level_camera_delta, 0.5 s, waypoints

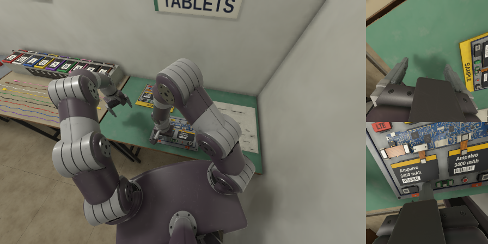R -96 684 315, 0 100 0, 97 0 -24, 0. L -362 629 472, 0 100 1, 75 -1 67, 94. Base. Camera 715, 0 85 52, 100 0 0

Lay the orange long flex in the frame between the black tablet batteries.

R529478510499517500529 L500499499500500500500 B500500500
